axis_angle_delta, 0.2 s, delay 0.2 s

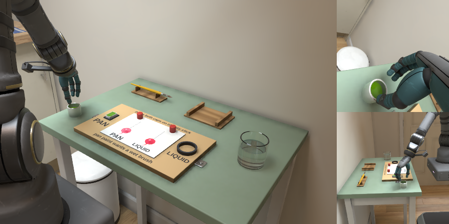R 398 314 863, 0 0 -100, 84 55 0, 36, tips 13 14 105, 20 64 105, 6 63 106. Base. Camera -77 -404 1248, 71 53 -47, 60 -80 1

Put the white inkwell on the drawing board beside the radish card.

position: 0.0 0.0 -0.6; gripper: 5.2; thumb: 0.0 -0.8 0.0; index: 0.0 0.9 0.0; middle: 0.0 0.9 0.0
base: 0.0 0.0 0.0
